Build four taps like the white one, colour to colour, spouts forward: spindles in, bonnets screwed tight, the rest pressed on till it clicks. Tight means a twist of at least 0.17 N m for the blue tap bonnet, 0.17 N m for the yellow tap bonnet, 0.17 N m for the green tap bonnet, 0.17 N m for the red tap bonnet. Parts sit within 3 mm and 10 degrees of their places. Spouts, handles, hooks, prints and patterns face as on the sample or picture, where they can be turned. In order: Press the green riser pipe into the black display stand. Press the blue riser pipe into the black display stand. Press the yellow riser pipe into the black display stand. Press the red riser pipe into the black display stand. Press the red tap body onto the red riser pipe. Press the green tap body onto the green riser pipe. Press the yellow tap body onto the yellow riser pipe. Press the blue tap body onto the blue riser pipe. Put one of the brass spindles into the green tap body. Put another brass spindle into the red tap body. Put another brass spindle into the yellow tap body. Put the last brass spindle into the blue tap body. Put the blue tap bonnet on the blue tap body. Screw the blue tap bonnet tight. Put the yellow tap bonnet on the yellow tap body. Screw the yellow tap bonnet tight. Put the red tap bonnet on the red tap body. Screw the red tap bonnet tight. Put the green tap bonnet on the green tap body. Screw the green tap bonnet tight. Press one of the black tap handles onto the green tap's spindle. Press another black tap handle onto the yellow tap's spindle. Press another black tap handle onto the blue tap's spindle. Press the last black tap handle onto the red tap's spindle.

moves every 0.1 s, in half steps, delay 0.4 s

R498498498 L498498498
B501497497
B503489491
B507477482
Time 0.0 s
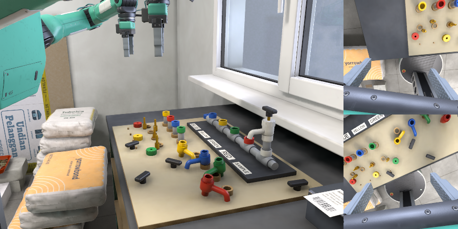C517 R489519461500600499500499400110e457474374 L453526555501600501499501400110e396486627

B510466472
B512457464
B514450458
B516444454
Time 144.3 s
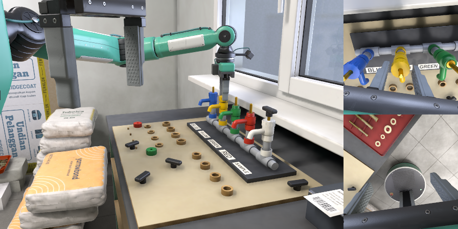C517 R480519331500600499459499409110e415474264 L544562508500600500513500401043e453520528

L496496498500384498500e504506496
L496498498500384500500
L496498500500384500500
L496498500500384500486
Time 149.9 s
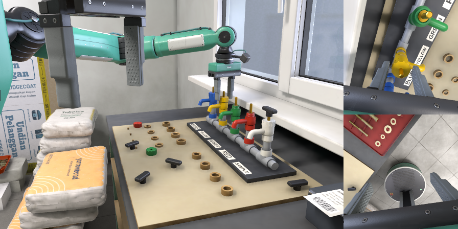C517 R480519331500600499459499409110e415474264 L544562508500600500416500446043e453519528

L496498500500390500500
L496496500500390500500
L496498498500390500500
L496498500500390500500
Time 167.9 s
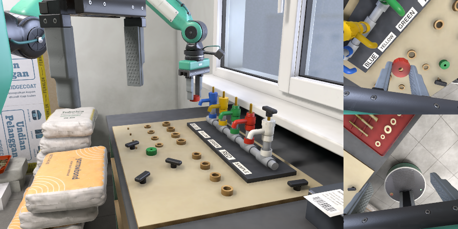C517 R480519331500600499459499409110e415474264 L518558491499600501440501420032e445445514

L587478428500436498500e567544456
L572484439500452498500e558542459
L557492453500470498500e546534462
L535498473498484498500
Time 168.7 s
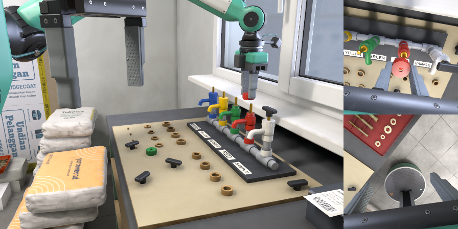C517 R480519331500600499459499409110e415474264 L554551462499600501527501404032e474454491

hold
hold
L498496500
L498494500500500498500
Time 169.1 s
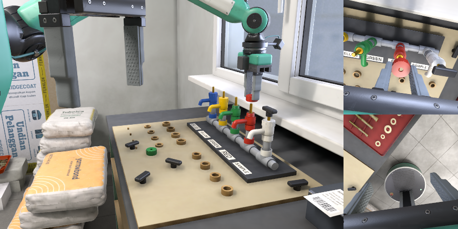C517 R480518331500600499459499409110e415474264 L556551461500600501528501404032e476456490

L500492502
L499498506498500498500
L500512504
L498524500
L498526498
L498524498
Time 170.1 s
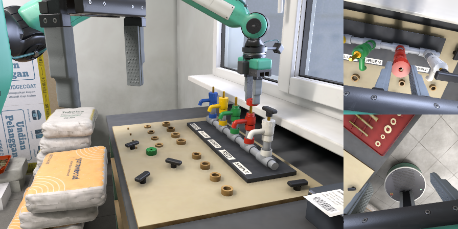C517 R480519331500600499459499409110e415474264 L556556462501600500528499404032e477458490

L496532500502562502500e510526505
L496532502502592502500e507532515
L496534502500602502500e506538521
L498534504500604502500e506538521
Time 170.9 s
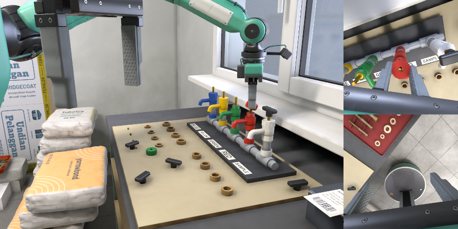C517 R479518331500600500459500409110e415474264 L556558462502600500469501405032e478463493

L498532498500604502500
L500528498500604502500
L498518498500606500500
L494512497502606500500
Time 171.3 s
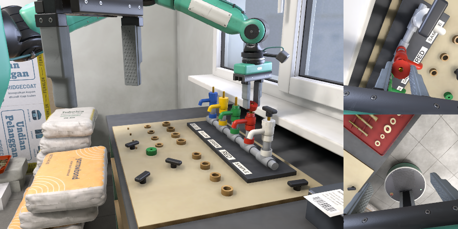C517 R479518331500600499459500409110e415474264 L556558462501600500410501456032e477468498

L494512499502606500500
L494512499504606500500e509502489
L494510499504606500500e509494485
L494510499504606500500e507504493
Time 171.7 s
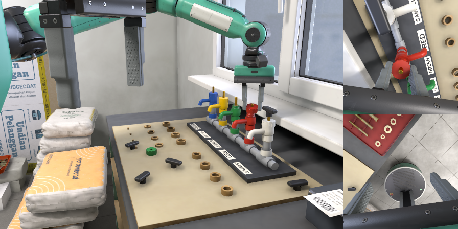C517 R480519331500600499459499409110e415474264 L557560462500600498406501533032e477473501

L496510502502606500500e506514499
L496510502502586500500
L496508502502544498500
hold
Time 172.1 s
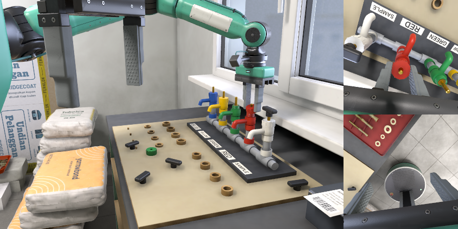C517 R480518331500600499459499409110e415474264 L556560462500600499457501590032e477474501

hold
L498502502
L498496500
L498482500
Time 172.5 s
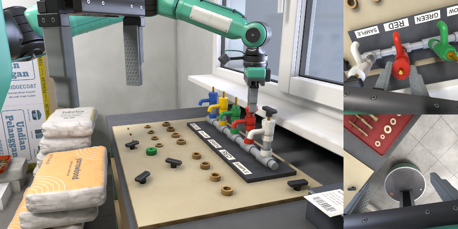C517 R480518331500600499459499409110e415474264 L556560461499600500514500599032e477475501

L498468498
L496456498498500500500
L496454498
L496468500
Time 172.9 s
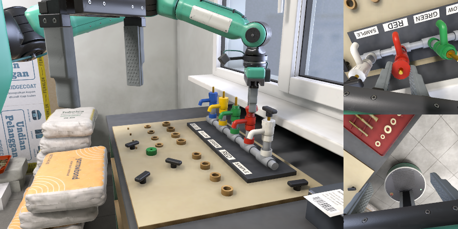C517 R480519331500600499459499409110e415474264 L556560462500600500515500599032e477475502

L498480500
hold
hold
hold
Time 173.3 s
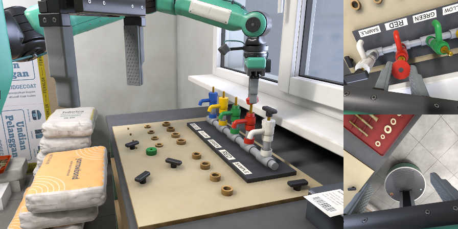C517 R480518331500600499459499409110e415474264 L556553462500600499515501599032e476473503

hold
hold
L494496499
hold
hold
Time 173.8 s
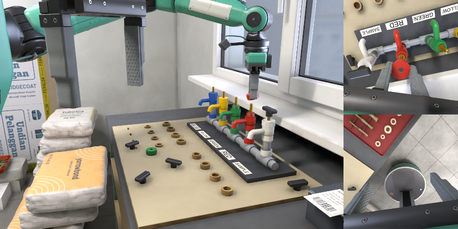C517 R480518331500600499459499409110e415474264 L556550462500600500515500599032e475472503

hold
L496498498500474500500
L496498498500446500500
L498496500500420498500
L498496500500400498500
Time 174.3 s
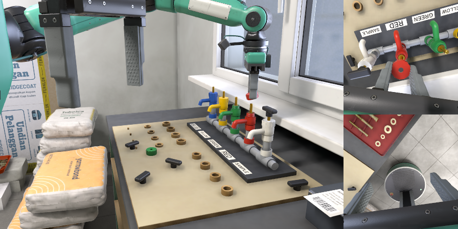C517 R480518331500600499459499409110e415474264 L556550462500600500515500599032e475472503

L496496500500392500500
L496498498500390500500
L498496498500390500500
L498496500500390500500
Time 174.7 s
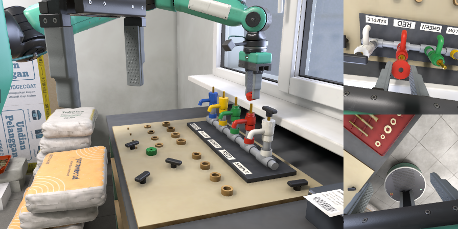C517 R480519331500600499459499409110e415474264 L556550462500600500468501595032e475471502

L496496500500390500500e504478478
L496496500500390498500
L498496500500390498500
L498498500500390500500
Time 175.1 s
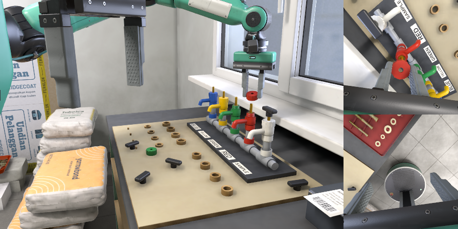C517 R480519331500600499459499409110e415474264 L556550461500600500408500539032e475467500

L498496500498390500500e507478473
L496496498498390498500
L496496498500390498500
L496496500498392500500
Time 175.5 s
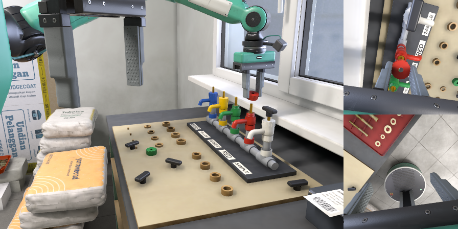C517 R480519331500600499459499409110e415474264 L556550462501600500409501457032e475463497

L498496500498402500500e505498486
L498498500498418500500e504506496
L496498500500444500500e504512504
L496498500500470498500
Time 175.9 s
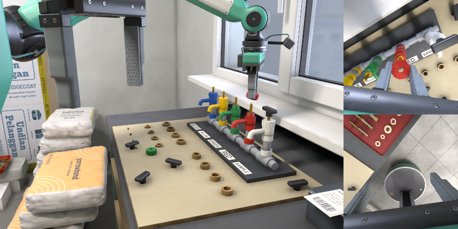C517 R480519331500600499459499409110e415474264 L556550461501600500471501404032e475457492

L496498498500488498500
L496496498500496500500
hold
hold
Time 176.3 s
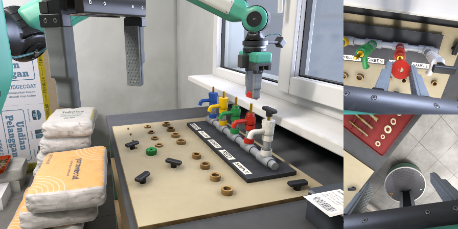C517 R480519331500600499459499409110e415474264 L556550462501600500524500403032e475457492

L498498502506500484500
L498498504509500469500
L494496503509500465500
L494498501509500469500e482476502
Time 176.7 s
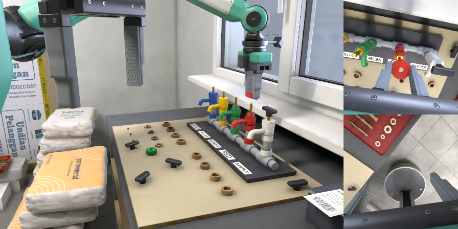C517 R480519331500600499459499409110e415474264 L556550461501600500528500404032e475457492

L496510500506500480500e495502508
L498524500e510518505
L500530500e514518497
L498526498e515514491
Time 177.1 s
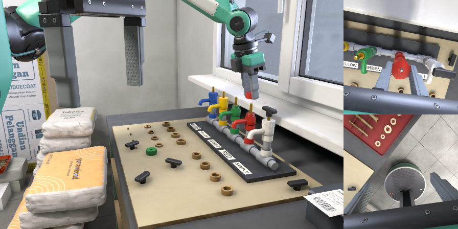C517 R480518331500600499459499409110e415474264 L556551462522597506528500404032e471451493

L496522498e515514491
L494522499
L496522502
L498522502500508500500
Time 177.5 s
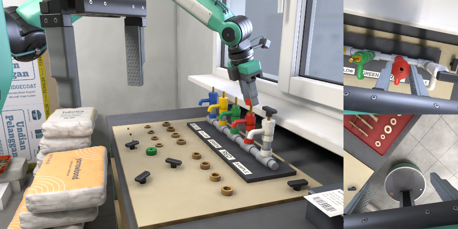C517 R480519331500600499459499409110e415474264 L556556462527596507528500404032e470452495

L498512500500542500500e500524522
L496502500500580500500e487540553
L496498500502598500500
L496500500502602500500
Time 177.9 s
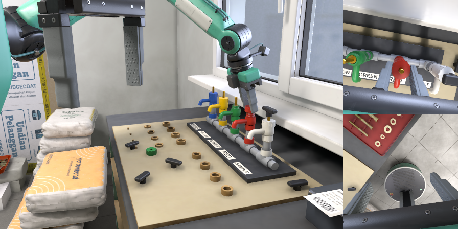C517 R480519331500600499459499409110e415474264 L556562462527596507527500404032e472455494

L496500500502602500500
L496500500502600500500
L496500498502602500500
L496500498502604500500
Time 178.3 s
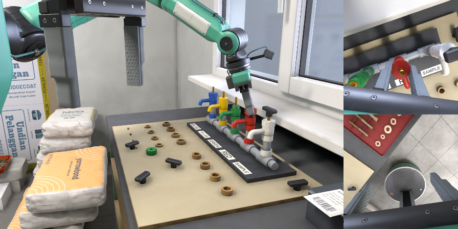C517 R480518331500600499459499409110e415474264 L556563462527596490468499405032e469463505

L496500498502604500500
L494500497502604498500e538510459
L494498497502604498500e543498446
L496498500502606500500e549496434
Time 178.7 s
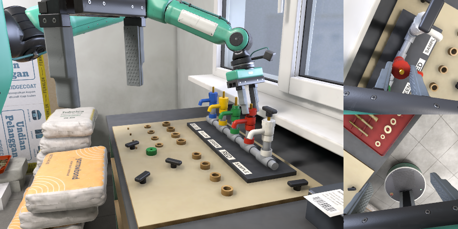C517 R480519331500600499459499409110e415474264 L556563462513596474411499455032e468477513

L496496498502606498500
L496496498502604498500
L496494500502604498500e536500439
L496494500500604498500e532490437
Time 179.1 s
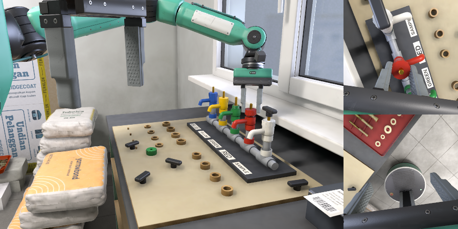C517 R480519331500600499459499409110e415474264 L556563462490596472405500532032e475480506

L496492498500604498500e526486442
L496492498500602498500e518492458
L496492498500570498500e512498475
L496492498500526498500
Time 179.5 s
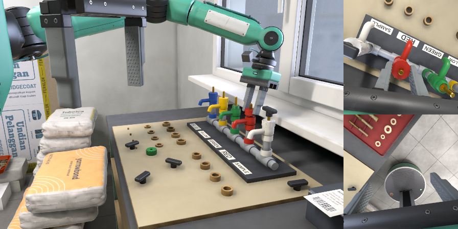C517 R480519331500600499459499409110e415474264 L556563462474596488458500591032e483480494

hold
hold
L496496498500500500500
hold
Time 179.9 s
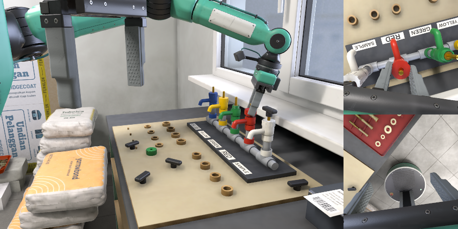C517 R480519331500600499459499409110e415474264 L555563462472596505517500599032e487478486

hold
hold
L496496500500500500500
hold
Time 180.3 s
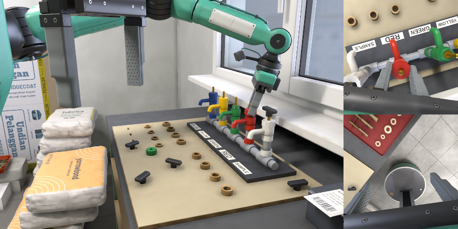C517 R480518331500600499459499409110e415474264 L556563462471596505517500598032e487478486

hold
hold
hold
L496496498500500500511
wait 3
L498498500501482494500
L498496500500444482500
